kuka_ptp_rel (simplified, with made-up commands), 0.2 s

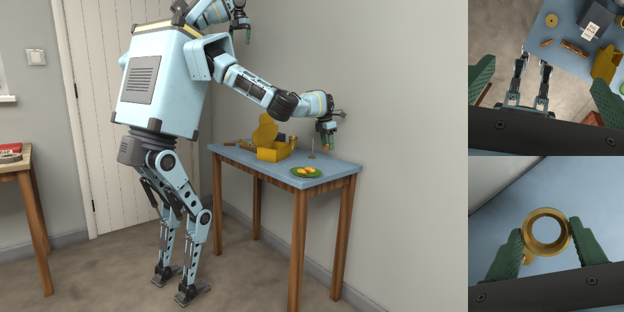R joints 39 58 -15 81 52 -82 37, 472 -585 825, 16 -14 -98, -60 -80 1, 53. L joints 146 -6 -89 39 116 -115 50, 506 -4 1323, 0 0 -100, 0 -100 0, 110. Torso joints 459. Base. Camera -794 -1091 1140, 73 63 -28, 66 -76 0

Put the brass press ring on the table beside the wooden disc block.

R: PTP_REL {A1 -7.20, A2 5.55, A3 5.19, A4 7.87, A5 4.24, A6 -1.17, A7 3.34}
R: GRIP(42.9)
L: PTP_REL {A1 -0.03, A2 -0.08, A3 -0.03, A4 -0.20, A5 -0.04, A6 -0.03, A7 -0.13}
